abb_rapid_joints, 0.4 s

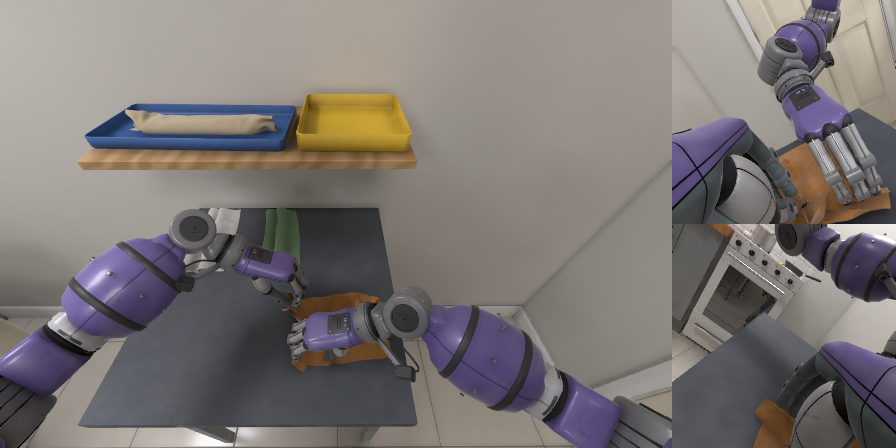R joints 47 33 -55 107 74 -49 -48, 346 44 24, 0 31 -95, 0 95 31, 41, tips 15 18 124, 21 75 126, 4 73 125, -13 74 122. L joints 55 39 -37 95 94 -75 -57, 427 91 87, -14 -24 -96, -4 97 -24, 0, tips 16 -42 123, 21 -56 125, 5 -55 125, -13 -52 122. Torso joints 436. Base. Head 0 45. Camera 166 0 561, 71 0 -70, 0 -100 0
T_ROB_R: MoveAbsJ [47.4,33.0,-55.4,107.2,74.1,-49.3,-48.5], vmax, fine, tool0;
T_ROB_R: g_MoveTo 41.0;
T_ROB_R: Set_thumb [14.9,18.1,124.0];
T_ROB_R: Set_index [20.9,74.9,125.6];
T_ROB_R: Set_middle [4.1,73.3,125.4];
T_ROB_R: Set_ring [-12.7,73.8,121.9];
T_ROB_L: MoveAbsJ [54.7,38.6,-36.5,95.4,94.1,-75.4,-57.1], vmax, fine, tool0;
T_ROB_L: g_MoveTo 0.0;
T_ROB_L: Set_thumb [15.9,-42.4,122.5];
T_ROB_L: Set_index [21.2,-56.1,124.6];
T_ROB_L: Set_middle [4.6,-54.6,124.5];
T_ROB_L: Set_ring [-12.5,-52.1,121.8];
Set_torso [435.5];
Set_base [0.0,0.0,0.0];
Set_head [0.0,44.7];

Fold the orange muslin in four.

T_ROB_R: MoveAbsJ [47.3,33.6,-55.1,106.0,77.5,-49.5,-52.2], vmax, fine, tool0;
T_ROB_R: g_MoveTo 27.9;
T_ROB_R: Set_thumb [15.0,24.7,124.3];
T_ROB_R: Set_index [20.8,66.4,125.6];
T_ROB_R: Set_middle [4.1,67.6,125.4];
T_ROB_R: Set_ring [-12.7,68.0,121.9];
T_ROB_L: MoveAbsJ [54.7,38.6,-36.5,95.4,94.1,-75.4,-57.2], vmax, fine, tool0;
T_ROB_L: Set_thumb [16.8,-54.1,117.7];
T_ROB_L: Set_index [20.6,-48.2,121.7];
T_ROB_L: Set_middle [4.7,-52.1,123.3];
T_ROB_L: Set_ring [-12.5,-52.5,121.7];
